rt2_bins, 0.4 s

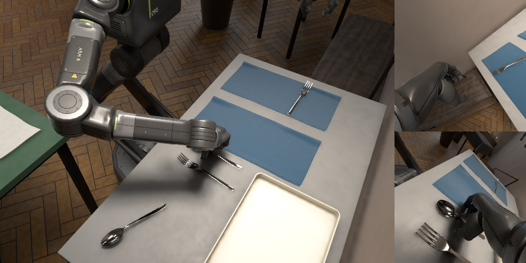R 406 -269 10, -1 0 -100, -6 100 0, 11, tips 17 28 106, 18 65 108, 6 44 74, -10 40 66, -21 39 60. L 529 300 244, 0 0 -100, -100 6 0, 39, tips 15 -20 124, 21 -74 125, 4 -74 125, -12 -75 122, -27 -77 109. Base. Camera 640 -800 767, -30 58 -75, 88 48 1

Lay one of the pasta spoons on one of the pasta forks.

0 128 127 125 128 128 130 245 128 132 128 128 124 128 128 128 128 128 128 128 128 128 128 128 128 128 128 128 128 150 128 128 128 128 128 128 128 128 128 128 128 128 128 128 128 128 128 128
